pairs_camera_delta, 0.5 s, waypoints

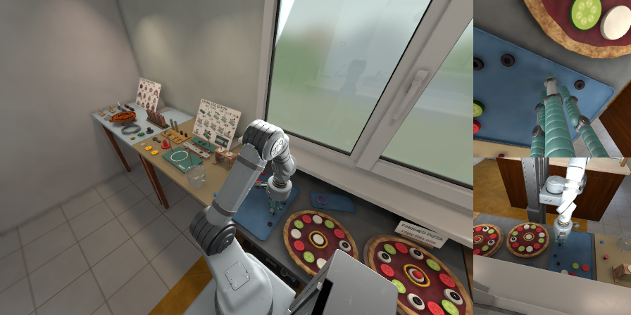R 178 260 836, -1 78 62, 47 55 -69, 30. Base. Camera 760, 0 -78 -63

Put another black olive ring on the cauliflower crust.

position x=+0 y=+9 z=+9 rotation rx=+0.0 ry=-0.1 rz=+0.0 grip=-9
